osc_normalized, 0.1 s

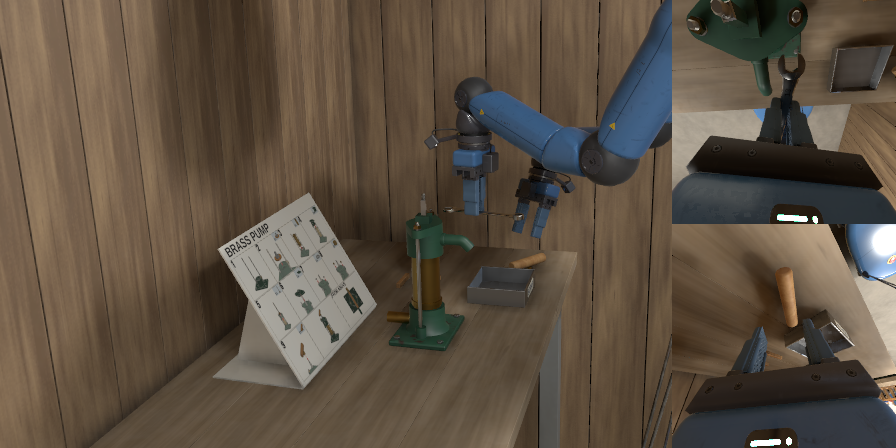R 460 -439 883, 21 31 -93, -82 57 0, 51. L 498 -37 1047, 1 0 -100, -24 -97 -1, 13. Base. Camera 126 1576 1497, 37 -89 -27, -93 -37 -6

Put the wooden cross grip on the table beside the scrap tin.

[0.000, 0.000, 0.000, 0.000, 0.000, 0.000, -0.10, 0.030, -0.007, -0.013, 0.000, 0.000, 0.000, 0.99, 0.000, 0.000, 0.000]
